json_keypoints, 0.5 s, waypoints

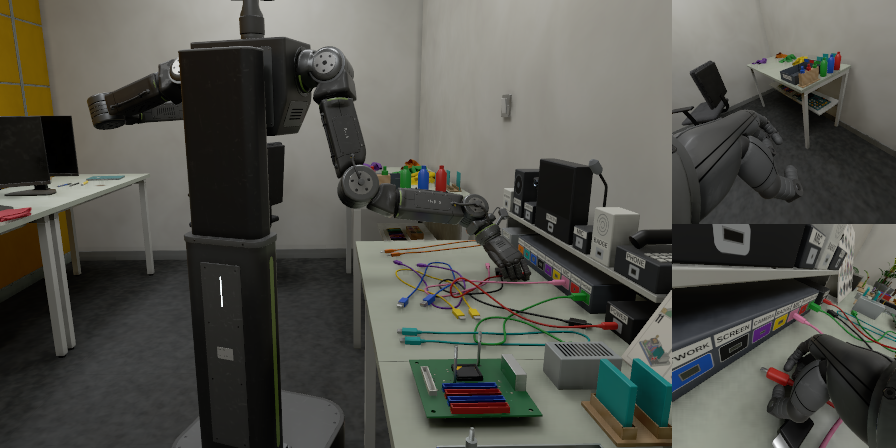R 66 -693 -2, 24 -33 -91, -81 -58 0, 12, tips 15 22 91, 14 57 92, 6 36 63, -8 34 55, -18 33 50. L 423 301 262, 4 -50 -87, -100 -9 0, 20, tips 14 -17 91, 14 -62 91, 5 -36 62, -8 -34 55, -18 -33 50. Base. Camera -1170 -661 404, 92 33 -22, 33 -94 -1
{"right": {"points": [37.5, -653.3, 107.7, 79.0, -683.5, -1.9, 53.2, -702.1, -2.0], "thumb": [14.6, 22.1, 90.5], "index": [14.4, 56.7, 91.5], "middle": [5.6, 36.4, 62.8], "ring": [-8.4, 34.1, 55.3], "little": [-18.3, 32.5, 50.5]}, "left": {"points": [418.2, 360.5, 365.7, 403.2, 298.9, 261.9, 442.8, 302.4, 261.7], "thumb": [13.8, -16.6, 90.6], "index": [13.6, -61.7, 91.4], "middle": [5.3, -36.3, 62.0], "ring": [-8.3, -34.1, 55.4], "little": [-17.9, -32.6, 50.1]}, "base": [0.0, 0.0, 0.000]}

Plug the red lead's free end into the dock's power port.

{"right": {"points": [37.6, -653.3, 106.7, 76.0, -685.6, -3.0, 56.2, -699.8, -3.0], "thumb": [14.7, 27.1, 90.5], "index": [14.8, 49.8, 91.5], "middle": [5.5, 36.4, 62.9], "ring": [-8.6, 34.2, 54.5], "little": [-18.1, 32.5, 50.5]}, "left": {"points": [418.2, 360.3, 365.8, 403.3, 298.7, 262.0, 442.9, 302.2, 261.8]}}
